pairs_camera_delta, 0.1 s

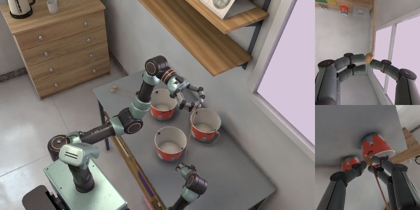R 137 311 1524, -14 -13 98, -94 -30 -18, 5, tips 0 -10 145, 12 16 148, -12 8 146. L 157 0 1124, 69 67 -28, 71 -53 47, 7, tips 0 13 130, 12 -12 131, -12 -8 130. Base. Camera 1576, 4 -63 -77

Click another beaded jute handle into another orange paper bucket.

R: grip=-5 thumb thumb_x=+0 thumb_y=+5 thumb_z=-1 index index_x=+0 index_y=-5 index_z=-2 middle middle_x=+0 middle_y=+0 middle_z=-1 | L: grip=-4 thumb thumb_x=+0 thumb_y=-2 thumb_z=-2 index index_x=+0 index_y=+3 index_z=-2 middle middle_x=+0 middle_y=+0 middle_z=+0 | base forward=+0 left=+0 turn_left=+0.0
